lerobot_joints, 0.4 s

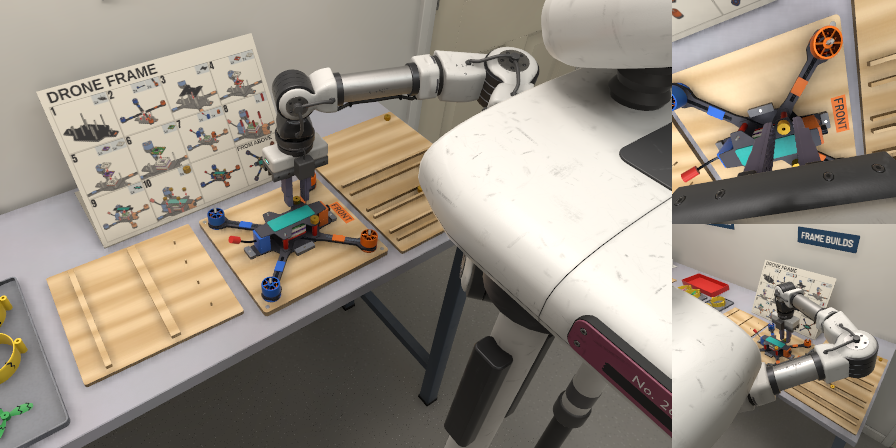R joints 49 102 -86 118 -78 87 72, 661 81 73, 0 0 -100, -6 -100 0, 24. Torso joints 596. Base. Camera -48 486 800, 58 -41 -70, -56 -83 2
{"j1.pos": 49.1, "j2.pos": 102.2, "j3.pos": -86.5, "j4.pos": 117.7, "j5.pos": -77.7, "j6.pos": 87.2, "j7.pos": 72.3, "grip.pos": 22, "t1.pos": 596.4, "forward.pos": 0.0, "left.pos": 0.0, "turn_left.pos": 0.0}

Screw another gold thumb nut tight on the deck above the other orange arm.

{"j1.pos": 48.7, "j2.pos": 97.9, "j3.pos": -83.9, "j4.pos": 117.5, "j5.pos": -80.2, "j6.pos": 91.5, "j7.pos": 17.1, "grip.pos": 22, "t1.pos": 596.5, "forward.pos": 0.0, "left.pos": 0.0, "turn_left.pos": 0.0}
